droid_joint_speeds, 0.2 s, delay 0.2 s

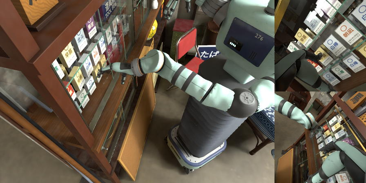R joints 103 88 -44 139 -115 121 -142, 279 -200 1394, 0 0 -100, 100 0 0, 81, tips 13 -10 103, 18 89 104, 3 90 105. L joints 82 12 -60 67 39 -54 70, 612 -157 1241, 46 -27 -85, -74 42 -53, 81, tips 13 10 103, 19 -88 105, 3 -90 105. Torso joints 416. Camera 726 304 1747, -27 -55 -79, -88 48 -4

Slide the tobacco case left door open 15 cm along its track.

[0.02, -0.04, -0.02, -0.01, -0.02, 0.02, 0.01, 0.00, 0.000, 0.000, 0.000, 0.000, 0.000, 0.000, 0.000, 0.000, 0.000, -0.13, 0.33, 0.07, 0.44, 0.10, -0.13, -0.02, 0.00, 0.000, 0.000, 0.000, 0.000, 0.000, 0.000, 0.000, 0.000, 0.000, 0.000]
